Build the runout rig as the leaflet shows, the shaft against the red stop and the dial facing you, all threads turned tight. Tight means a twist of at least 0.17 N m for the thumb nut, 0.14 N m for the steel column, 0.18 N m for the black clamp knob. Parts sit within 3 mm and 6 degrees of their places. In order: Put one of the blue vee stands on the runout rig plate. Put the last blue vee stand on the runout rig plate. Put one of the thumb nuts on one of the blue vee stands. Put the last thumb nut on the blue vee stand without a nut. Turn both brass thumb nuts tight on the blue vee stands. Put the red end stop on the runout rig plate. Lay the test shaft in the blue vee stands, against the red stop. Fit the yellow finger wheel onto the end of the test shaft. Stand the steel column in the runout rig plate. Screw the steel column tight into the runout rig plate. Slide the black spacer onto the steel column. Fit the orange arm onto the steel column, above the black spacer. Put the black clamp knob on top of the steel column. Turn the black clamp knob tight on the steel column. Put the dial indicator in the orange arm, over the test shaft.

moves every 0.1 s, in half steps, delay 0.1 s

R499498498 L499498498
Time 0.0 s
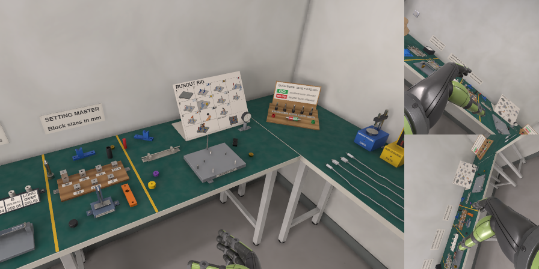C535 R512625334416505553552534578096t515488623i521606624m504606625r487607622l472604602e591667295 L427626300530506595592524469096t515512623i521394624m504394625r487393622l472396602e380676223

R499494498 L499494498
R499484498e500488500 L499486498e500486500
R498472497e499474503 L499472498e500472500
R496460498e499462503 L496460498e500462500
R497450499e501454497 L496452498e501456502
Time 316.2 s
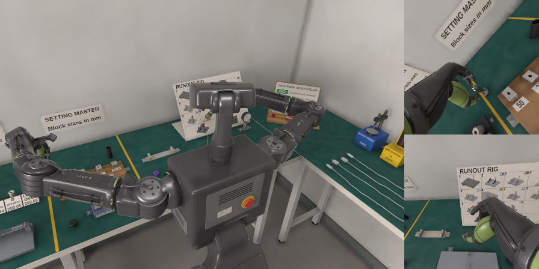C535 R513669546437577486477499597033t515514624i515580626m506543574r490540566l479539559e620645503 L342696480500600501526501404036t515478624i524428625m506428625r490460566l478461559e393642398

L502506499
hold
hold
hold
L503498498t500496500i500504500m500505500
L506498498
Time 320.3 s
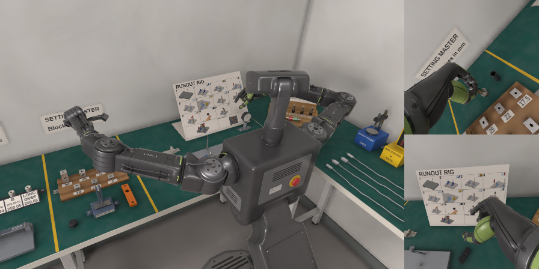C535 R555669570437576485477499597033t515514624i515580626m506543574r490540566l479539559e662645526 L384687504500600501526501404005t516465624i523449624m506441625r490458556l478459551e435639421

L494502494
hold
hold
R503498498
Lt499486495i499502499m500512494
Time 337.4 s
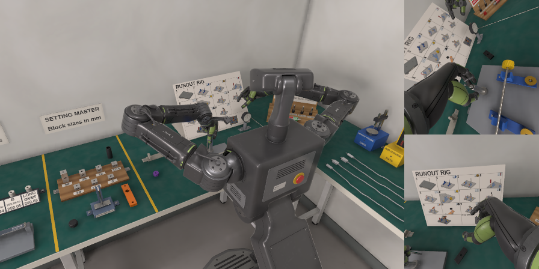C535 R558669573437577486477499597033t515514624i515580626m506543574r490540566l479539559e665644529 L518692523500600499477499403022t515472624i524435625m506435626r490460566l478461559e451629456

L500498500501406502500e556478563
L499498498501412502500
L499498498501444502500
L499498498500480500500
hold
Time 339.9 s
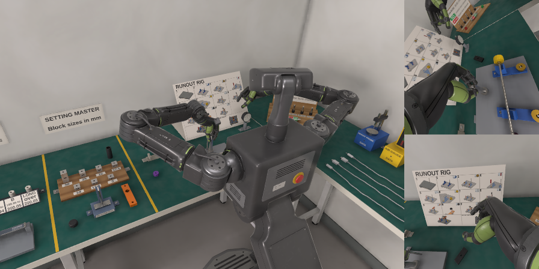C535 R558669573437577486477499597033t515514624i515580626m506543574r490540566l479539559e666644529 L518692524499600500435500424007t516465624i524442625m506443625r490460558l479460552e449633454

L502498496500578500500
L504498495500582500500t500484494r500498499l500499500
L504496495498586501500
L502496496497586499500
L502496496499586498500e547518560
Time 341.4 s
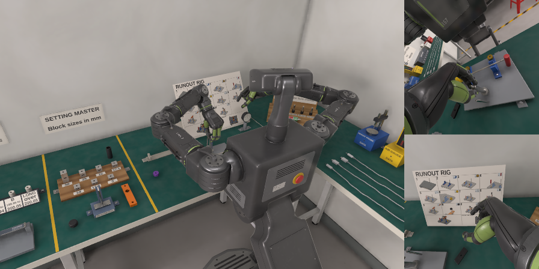C535 R558669573437577486477499597033t515514624i515580626m506543574r490540566l479539559e665644529 L519692524501600500432500574007t517465624i524442625m506444625r490458556l478459551e470648480

Re497500502 L498496494501452502500t500502500i500498500m500498500
L498498494501422502500t500503500i500496500m500496500e444496451
L497500495498408501500t500506500i500493500m500491500r500500501l500500501
L498494497500404500500t500505499i500494500m500490500r500501504e441486436
L498498497500404500500t499503500i499496500m500494500r500501503l501502505
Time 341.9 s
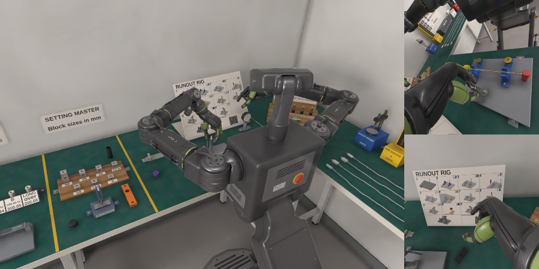C535 R558669573437577486477499597033t515514624i515580626m506543574r490540566l479539559e666644529 L519692524500600500402500522018t516471625i525437625m507438625r491458557l478459552e459648471

L498498497500406500500t499500500r500501507l500501503
L501498497501408502500e470456448
L501498497500410500500m500501500l500500502e484432458
L499498496502418499500r499500502
L499496496502428499500r499500502
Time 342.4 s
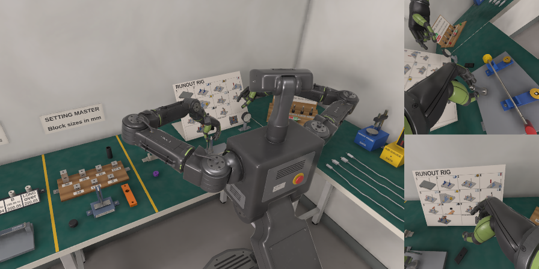C535 R558669573437577486477499597033t515514624i515580626m506543574r490540566l479539559e666645529 L518692524499600500421499439023t515472625i524435625m507434625r491459564l478460556e449637456

L499498496499432498500l500500502
L501498497500430500500e508490509
L499498498500428500500l500500502e504530521
L497498499502420499500
L499498498500412500500
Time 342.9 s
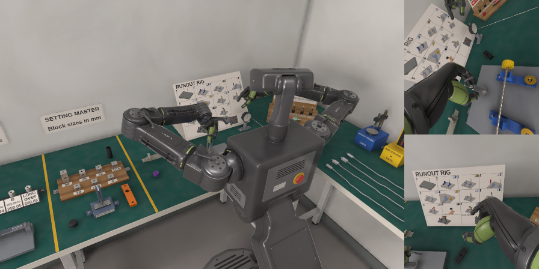C535 R559669573437577486477499597033t515514624i515580626m506543574r490540566l479539559e665644529 L518692524500600499476499403022t515472625i524435625m507435625r490459566l478460559e450631455

L502496499501408502500
L500496500501406502500
L499498498500426500500
L499498498500464500500
hold
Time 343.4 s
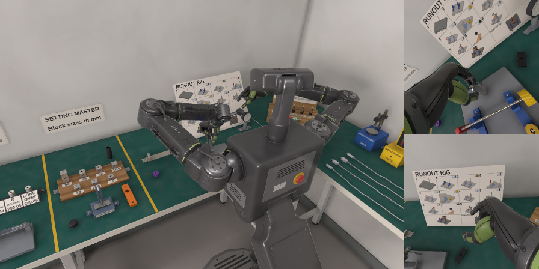C535 R559670573437577486477499597033t515514624i515580626m506543574r490540566l479539559e665644529 L519692524500600500549500413022t515472625i524435625m507435625r490459566l478460559e461629469

hold
hold
Lt500494500i500505500m500505500
hold
Lt500494500i500505500m500505500
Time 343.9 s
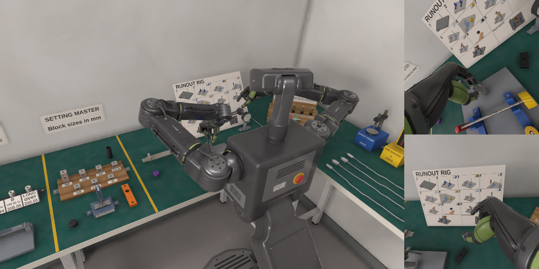C535 R558669573437577486477499597033t515514624i515580626m506543574r490540566l479539559e665644529 L518692524500600500550500413018t515469625i524437625m507437625r490459566l478460559e462629470

Lt500494500i500505500m500505500
Lt500499500i500505500m500505500
Lt500498499i500501500m500501500
Lt501491497i499503499m499503498r500500499
L499500496t501484495i499505498m499505497r500500497l501500498
Lt502480493i498508497m499508496
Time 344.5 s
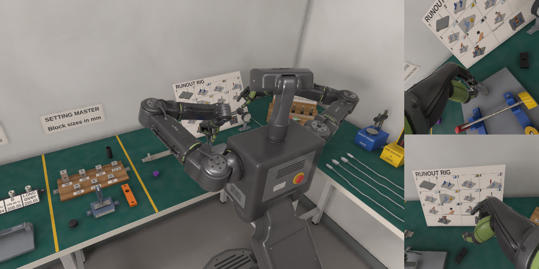C535 R558669573437577486477499597033t515514624i515580626m506543574r490540566l479539559e665644529 L518692524500600500550500413010t515466625i524441626m506441626r490459566l478460559e462629470

Lt502482494r500500497l501499497
L499498498500518500500i498509497r500500497
L499498498500552500500l501500498e467504464
L499498498500578500500r500500497l500500498
L499498498500586500500
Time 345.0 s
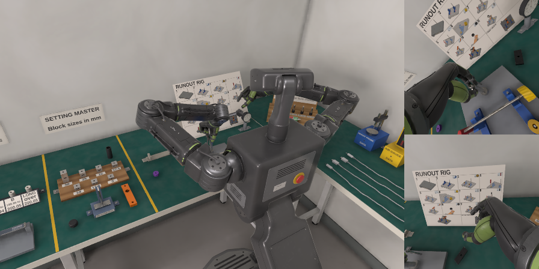C535 R559669573437577486477499597033t515514624i515580626m506543574r490540566l479539559e665644529 L518692524500600500534500406007t516464624i523441626m505443625r490459562l479460556e459630466

L501498497502586499500t500483493i499510496r500499497l500500498
L501498497502586499500e471510457
L503498498500582500500t499483494r500499497l500499498e484498472
L503498498500576500500
L502498496502574499500
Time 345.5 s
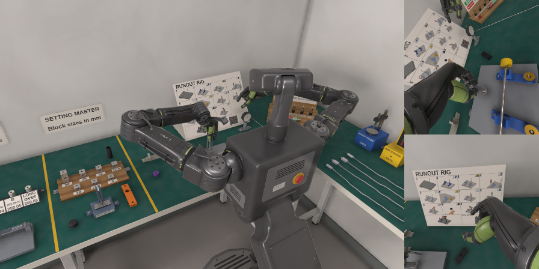C535 R558670573437577486477499597033t515514624i515580626m506543574r490540566l479539559e666644529 L518692524500600500462500407006t517464624i524442625m505443625r490459559l478460553e449633454

L503498498502572499500t499483494r500499499l500499499e499530510
L503498498500572500500
L503498498500576500500
L503498498500582500500
L503498498500586500500e534534554
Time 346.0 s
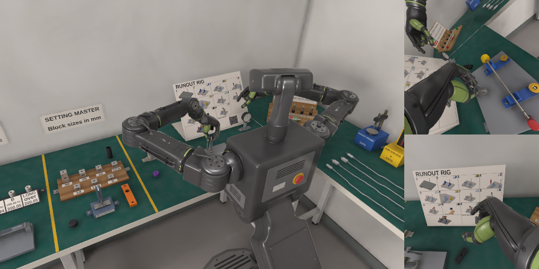C535 R558669573437577486477499597033t515514624i515580626m506543574r490540566l479539559e666644529 L518692524500600500412500453006t516464624i525442625m505443625r490458557l478458551e450642458

L503498498500588500500
L504498495500588500500e550510561
L504498495500588500500
L502498496498588501500
L502498496498586501500
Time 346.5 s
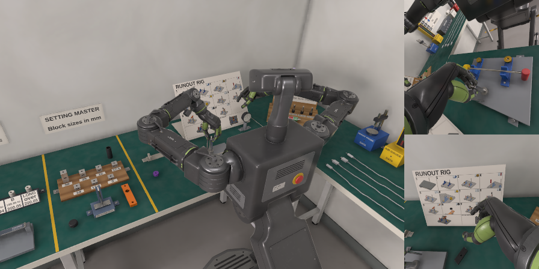C535 R558670573437577486477499597033t515514624i515580626m506543574r490540566l479539559e666645529 L518692524501600501405500531006t516464624i525442625m505443625r490458556l478458551e461647472

L504496495498562501500e550492539
hold
Lt498483494m501505498r500499499
L501496494501502502500
hold
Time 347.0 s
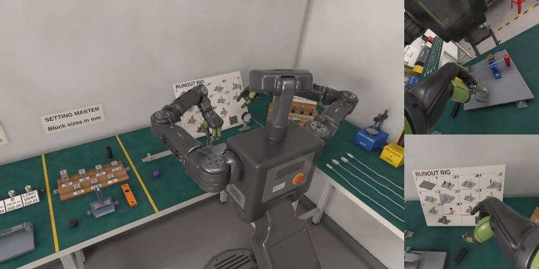C535 R558669573437577486477499597033t515514624i515580626m506543574r490540566l479539559e666645529 L518692524501600500432501573006t516464624i525442625m506444625r490457556l478458551e470647480

Lt498484494i497508497m500505498
L501498494498496501500t499493498i499503499m500502499
L501498494498490501500t500501500i500499500m500499500
L499498496499464503500t500502500i501497500m500497500
L498500494499430503500t500504500i500495500m500495500
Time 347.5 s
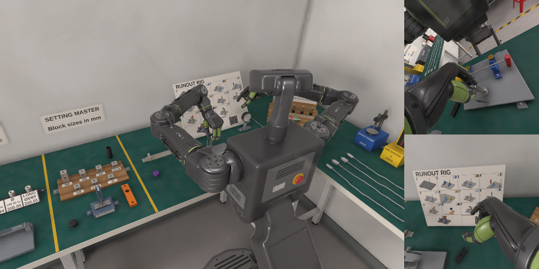C535 R558669573437577486477499597033t515514624i515580626m506543574r490540566l479539559e666645529 L518692524501600500430501571009t516466625i525442625m506443625r490457556l478458551e469647480

L498500494501410502500t500506499i500493500m500493500r500501502l500501501e435500442
Re497496502 L497498495500406500500t499505499i499496500r500502506l501502505
L497498495500406500500r500502504l500501503e445486436
L498502494500404500500t499500500r500503504l501502505
L501494497501408502500r500502504l501501504e466458446
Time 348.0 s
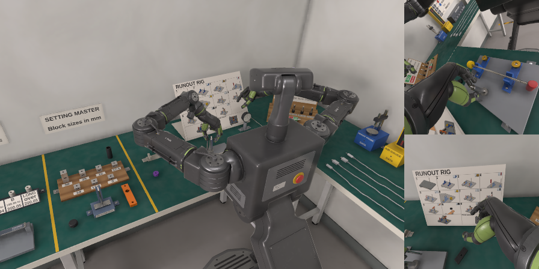C535 R558670573438577485477499597033t515514624i515580626m506543574r490540566l479539559e666645529 L518693524500600499400500500023t515473624i524435625m507435625r490459560l478460555e454647465

L501498497500416500500e477446455
L501498497502422499500e490438466
L499498496502426499500r500500502l500500501
L499500496499430498500r500499501l500500501
L501498497499432498500r500499501e510468501
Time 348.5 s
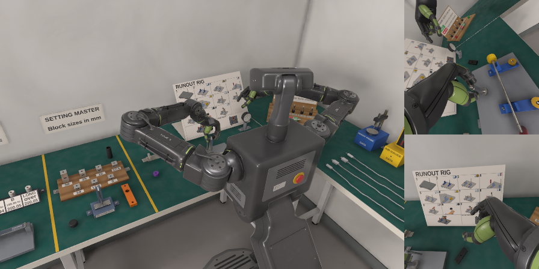C535 R559669573437577486477499597033t515514624i515580626m506543574r490540566l479539559e666644529 L518693524499600500425500434022t515472624i524435625m507435625r490461564l479461559e449632454

L501498497500432500500r500499501e505508511
L499498498501428502500e507528524
L497496499500418500500
L498496501502410499500
L500498500501406502500
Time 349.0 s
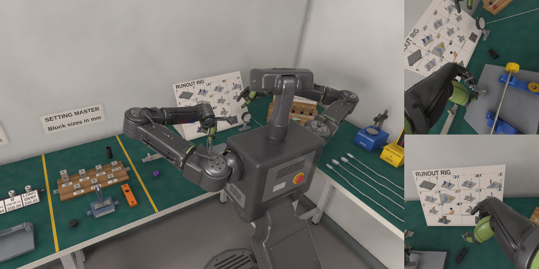C535 R558669573437577486477499597033t515514624i515580626m506543574r490540566l479539559e665644529 L518693524500600499491499400022t515472624i524435625m507435625r490460566l479461560e452631458

L499498498500410500500e562482564
L499500498500442500500m500498501
L498500497500478500500
hold
hold
